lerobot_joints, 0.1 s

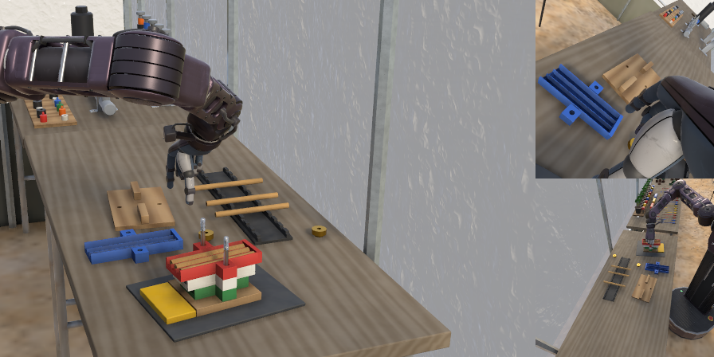R joints 62 112 -87 119 126 -46 -61, 273 -368 152, -7 5 -100, 66 75 -1, 51, tips 13 -4 104, 13 83 105, 6 37 62, -9 33 55, -18 33 50. Torso joints 706. Base. Camera -926 -956 676, 88 31 -35, 34 -94 2
{"j1.pos": 62.2, "j2.pos": 111.6, "j3.pos": -86.5, "j4.pos": 118.8, "j5.pos": 125.8, "j6.pos": -45.5, "j7.pos": -61.2, "grip.pos": 63, "thumb_x.pos": 13.2, "thumb_y.pos": -3.8, "thumb_z.pos": 104.2, "index_x.pos": 12.8, "index_y.pos": 82.7, "index_z.pos": 105.4, "middle_x.pos": 5.6, "middle_y.pos": 36.9, "middle_z.pos": 61.9, "ring_x.pos": -8.6, "ring_y.pos": 33.4, "ring_z.pos": 55.1, "little_x.pos": -18.2, "little_y.pos": 33.0, "little_z.pos": 50.0, "t1.pos": 705.9, "forward.pos": 0.0, "left.pos": 0.0, "turn_left.pos": 0.0}

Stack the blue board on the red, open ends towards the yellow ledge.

{"j1.pos": 55.6, "j2.pos": 105.0, "j3.pos": -84.0, "j4.pos": 125.9, "j5.pos": 109.0, "j6.pos": -32.2, "j7.pos": -41.9, "grip.pos": 63, "thumb_x.pos": 13.1, "thumb_y.pos": -3.7, "thumb_z.pos": 104.3, "index_x.pos": 12.8, "index_y.pos": 82.8, "index_z.pos": 105.4, "middle_x.pos": 5.6, "middle_y.pos": 36.9, "middle_z.pos": 62.0, "ring_x.pos": -8.6, "ring_y.pos": 33.3, "ring_z.pos": 55.1, "little_x.pos": -17.6, "little_y.pos": 33.3, "little_z.pos": 50.1, "t1.pos": 705.8, "forward.pos": 0.1, "left.pos": 0.0, "turn_left.pos": 0.0}
